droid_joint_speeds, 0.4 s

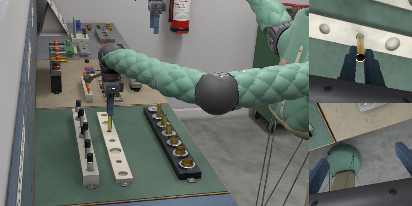R joints -19 124 27 118 -60 79 -141, 623 -401 305, 0 0 -100, 0 -100 0, 110. L joints 92 29 -92 92 -89 88 -112, 836 45 94, 0 0 -100, 9 -100 0, 14. Torso joints 607. Base. Camera 922 1613 737, -15 -92 -36, -99 14 5

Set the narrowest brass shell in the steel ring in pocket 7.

[0.00, 0.00, 0.00, -0.01, 0.01, 0.01, 0.00, 0.00, 0.09, -0.08, 0.06, 0.23, 0.08, 0.08, 0.31, 0.92, -0.006, 0.000, 0.000, 0.000]
